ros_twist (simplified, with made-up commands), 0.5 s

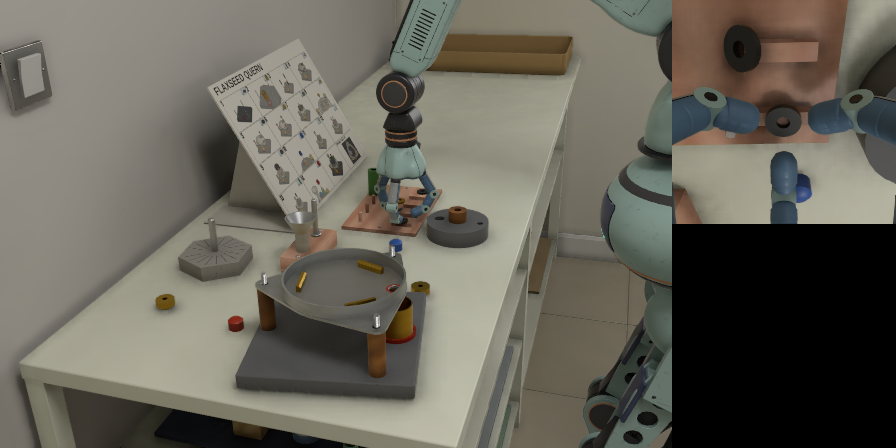R 473 19 25, 0 3 -100, -86 51 2, 34, tips 0 -25 132, 21 13 133, -22 12 133. Base. Camera 88 1356 647, 33 -85 -41, -94 -34 -5

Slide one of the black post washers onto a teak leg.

twist: {linear: {x: 0.000, y: 0.001, z: -0.015}, angular: {x: -0.01, y: -0.01, z: 0.00}}
gripper: {position: 0.033}
thumb: {thumb_x: 0.000, thumb_y: 0.000, thumb_z: 0.000}
index: {index_x: 0.000, index_y: 0.000, index_z: 0.000}
middle: {middle_x: 0.000, middle_y: 0.000, middle_z: 0.000}
cmd_vel: {linear: {x: 0.000, y: 0.000}, angular: {z: 0.000}}
